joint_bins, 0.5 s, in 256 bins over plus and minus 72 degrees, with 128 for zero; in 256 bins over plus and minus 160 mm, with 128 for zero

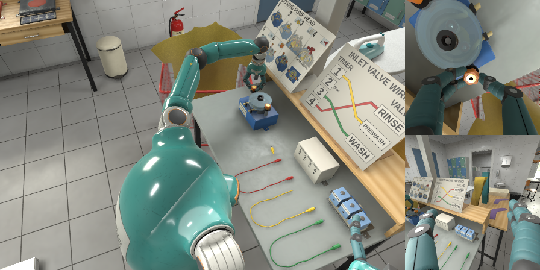R joints 11 63 65 132 99 -66 94, 376 -365 427, 88 47 -7, 48 -88 4, 126, tips 0 -75 146, 12 74 147, -12 74 147. L joints 93 84 -78 68 -79 89 153, 525 506 138, 0 1 -100, -84 54 1, 16, tips 0 17 145, 12 -18 146, -12 -16 146. Torso joints 457. Base. Camera -79 -435 1050, 21 61 -76, 94 -34 -1

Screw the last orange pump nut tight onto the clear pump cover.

128 128 128 128 128 128 128 255 128 128 128 128 128 128 128 128 128 124 127 134 126 125 131 24 3 128 128 128 128 128 128 128 128 128 128 128 128 128
